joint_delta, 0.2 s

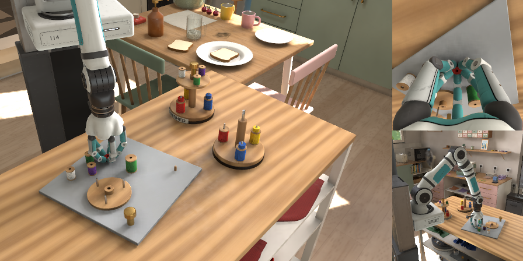R joints 2 42 117 1 21 -40, 511 -13 26, 0 0 -100, 79 61 0, 15, tips 0 -17 146, 15 -5 146, 8 12 146, -9 12 146, -17 -5 146. Torso joints 724. Base. Camera 1370 -234 754, -69 41 -59, 48 88 5

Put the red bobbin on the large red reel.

R500496502500502501485t500510495i487505492m491488491r508488492l515505492 B500500500
